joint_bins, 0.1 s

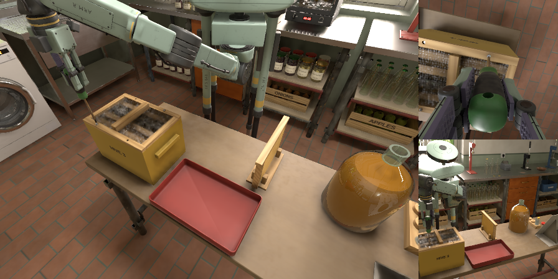R joints 24 121 80 52 70 116 110, 560 -468 371, 1 1 -100, -23 -97 -1, 31. Torso joints 601. Base. Camera 1078 -5 686, -70 -9 -71, -12 99 -1

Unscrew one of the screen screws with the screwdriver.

128 126 126 129 130 128 149 31 128 128 128 128
